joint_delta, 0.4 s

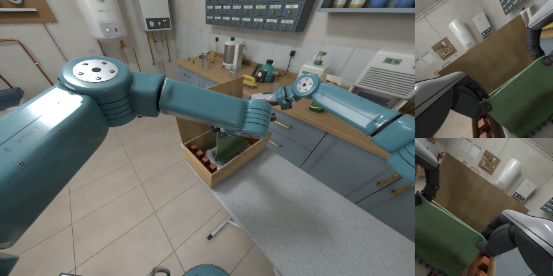R joints 89 33 -78 67 103 -49 -16, 641 -119 1062, 3 27 -96, 70 68 21, 0, tips 16 42 123, 20 55 124, 4 56 124. L joints 108 -1 -104 91 60 -104 135, 523 1 1061, 27 2 -96, -70 -68 -21, 0, tips 15 -40 123, 22 -55 125, 4 -54 124. Torso joints 335. Base. Head 6 43. Camera 141 8 1396, 73 7 -68, 10 -99 0

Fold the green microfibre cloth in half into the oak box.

R462463521449508542446500t502514494i500493497m500495498 L481510462496454518506500t503483493i499511495m500503498 B500500500
